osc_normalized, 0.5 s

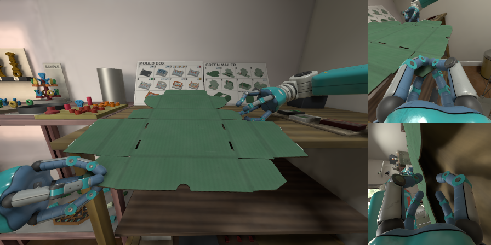R 561 -193 43, -12 92 -38, -48 -39 -78, 38, tips 0 -26 123, 25 0 123, 0 25 123, -25 0 123. L 337 142 -24, 33 -94 -1, -82 -30 49, 0, tips 0 7 121, 8 0 123, 0 -6 122, -6 0 122. Base. Head 0 17. Camera 170 0 125, 96 0 -30, 0 -100 0

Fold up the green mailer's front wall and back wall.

[-0.049, 0.062, -0.003, 0.000, 0.015, -0.042, 0.40, 0.000, 0.000, 0.000, 0.000, 0.000, 0.000, 0.000, 0.000, 0.000, 0.000, 0.000, 0.000, 0.000, 0.000, 0.000, 0.000, 0.000, 0.000, 1.00, 0.000, 0.000, 0.000, -0.006, -0.006, -0.009, 0.000, 0.000, 0.000, 0.000, -0.006, 0.006, 0.000, 0.000, 0.000, 0.000, 0.000]
